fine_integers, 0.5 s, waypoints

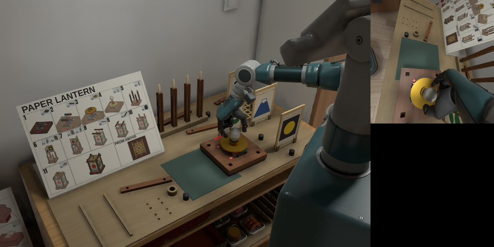R 430 -477 114, -30 -18 -94, 79 51 -35, 33, tips 15 14 124, 15 79 126, 6 44 74, -10 40 66, -21 39 59. Base. Camera 28 486 881, 43 -69 -58, -85 -53 0
43010,-47694,11394,-14069,-25715,4599,3278,1450,1372,12427,1487,7931,12554,635,4368,7408,-1004,4010,6578,-2107,3910,5945,0,0,0

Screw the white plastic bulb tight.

42797,-47613,11345,2234,-31044,5552,3253,1460,1354,12428,1483,7947,12555,637,4383,7348,-1037,4021,6506,-2158,3904,5947,-1,0,0
